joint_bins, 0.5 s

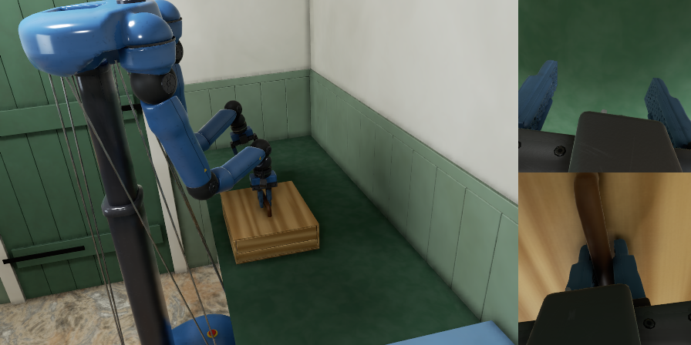R joints -49 13 82 0 -94 -46, 365 115 124, 1 0 -100, 100 9 1, 20. L joints 47 -7 115 8 -99 -130, 339 445 185, 21 2 -98, -97 -8 -21, 90. Torso joints 839. Base. Camera 231 -1323 955, 7 90 -44, 99 -12 -8

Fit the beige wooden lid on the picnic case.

128 129 123 128 132 128 0 128 129 127 128 128 128 243 127 128 128 128
